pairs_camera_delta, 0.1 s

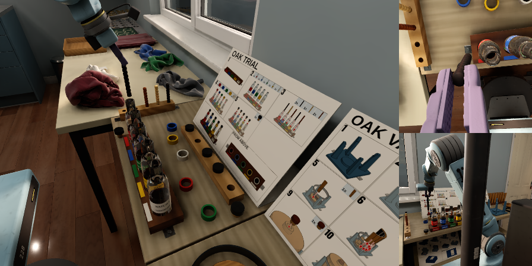R -209 -198 600, 36 62 70, 47 53 -70, 11. Base. Camera 477, 1 -80 -60

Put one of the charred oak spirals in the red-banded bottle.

position x=+8 y=+4 z=-34 rotation rx=-0.7 ry=+2.1 rz=+1.4 grip=-11 | base forward=+0 left=+0 turn_left=+0.0
